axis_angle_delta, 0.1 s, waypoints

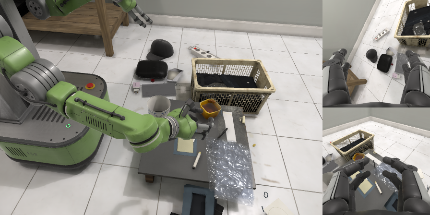R 674 -165 431, 63 64 -45, 71 -70 -1, 28, tips 18 -22 146, 18 22 147, -18 22 147, -18 -22 147. L 385 330 570, 44 69 -57, 39 -72 -58, 126, tips 18 74 147, 18 -74 147, -18 -74 147, -18 74 147. Camera 594 -621 961, -8 68 -73, 99 14 1

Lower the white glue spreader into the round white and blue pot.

right position: 0.9 -2.4 0.2; rotation: 0.05 -0.30 -0.95 3.2; gripper: 2.8; thumb: 0.0 0.0 0.0; index: 0.0 0.0 0.0; middle: 0.0 0.0 0.0; ring: 0.0 0.0 0.0
left position: 0.0 0.0 0.0; rotation: -0.54 0.81 0.23 0.7; index: 0.0 0.0 0.0; middle: 0.0 0.0 0.0
